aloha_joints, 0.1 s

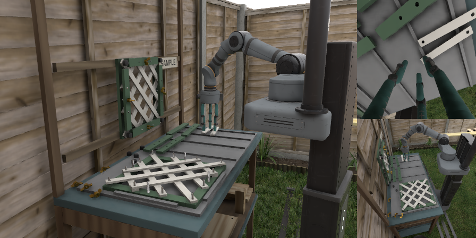R joints 78 -65 61 75 -13 51 126, 536 -258 69, 0 0 -100, 46 -89 0, 51. Torso joints 864. Base. Camera -268 1095 476, 58 -78 -22, -80 -60 -1
[1.366, -1.133, 1.071, 1.304, -0.228, 0.892, 2.196, 0.40, 0.864, 0.000, 0.000, 0.000]

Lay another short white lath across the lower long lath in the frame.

[1.362, -1.119, 1.074, 1.296, -0.230, 0.896, 2.341, 0.40, 0.864, 0.000, 0.000, 0.000]
